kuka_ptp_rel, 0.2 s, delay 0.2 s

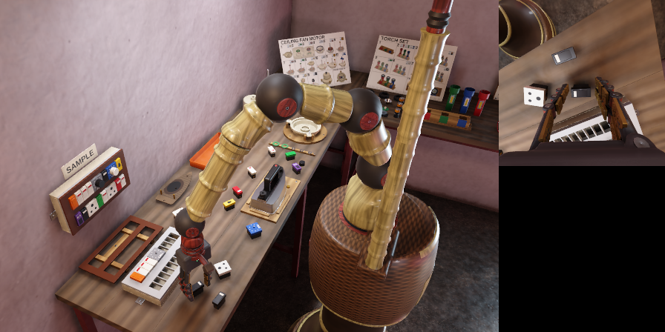R joints -42 26 35 89 0 29 67, 448 376 47, 0 0 -100, 41 91 0, 58. Torso joints 262. Base. Camera -47 1026 1122, 35 -72 -61, -90 -44 0

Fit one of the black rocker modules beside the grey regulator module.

GRIP(33.7)
